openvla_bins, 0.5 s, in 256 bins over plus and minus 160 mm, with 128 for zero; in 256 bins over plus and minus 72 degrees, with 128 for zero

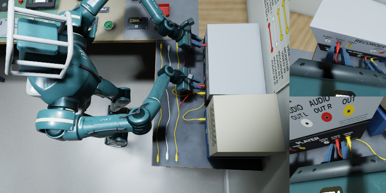R 268 -60 1233, 82 22 52, -7 95 -29, 23. L 266 -263 1199, 83 21 51, -5 95 -31, 22. Base. Camera 1239, -10 -30 -95

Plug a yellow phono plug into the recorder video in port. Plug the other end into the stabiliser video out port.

75 183 91 131 139 162 52 81 110 126 123 116 91 51 128 128 128
